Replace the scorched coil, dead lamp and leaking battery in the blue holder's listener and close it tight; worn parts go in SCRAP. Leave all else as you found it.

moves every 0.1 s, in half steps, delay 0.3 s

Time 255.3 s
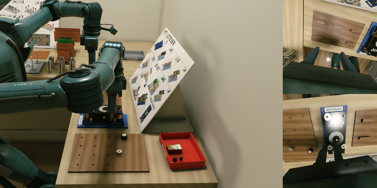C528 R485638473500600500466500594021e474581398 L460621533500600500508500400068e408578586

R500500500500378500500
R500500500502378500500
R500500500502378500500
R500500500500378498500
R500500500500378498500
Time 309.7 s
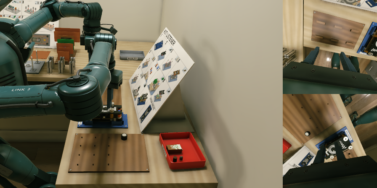C528 R480630466499600500401499517030e474582393 L460621533500600500508500400068e408579586

R545514459500388500500
R537524467500390498500
R529536475500390498500
R520544483500394500500
R510544490500412500500
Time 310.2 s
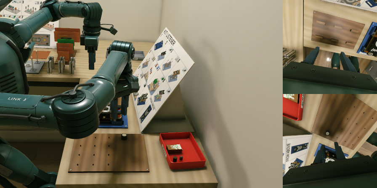C528 R493632455500600500434500425030e473586384 L460621533500600500508500400068e408579586

R504538496500434498500
R502522498500462498500
R500508500
hold
hold
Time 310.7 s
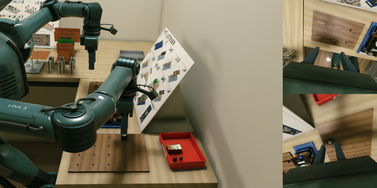C528 R497643451500600500506500400030e472592380 L460621533500600500508500400068e408579586

R500518500
R500534500e500510500
R500536500e500510500
R502524500
R500512500
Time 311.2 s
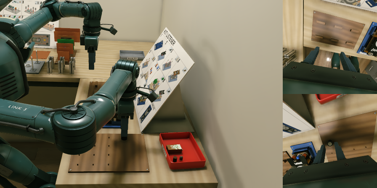C528 R497645451500600500509500400030e472594380 L460621533500600500508500400068e408579586

R500504500
hold
hold
R500500500500500500470
hold
hold
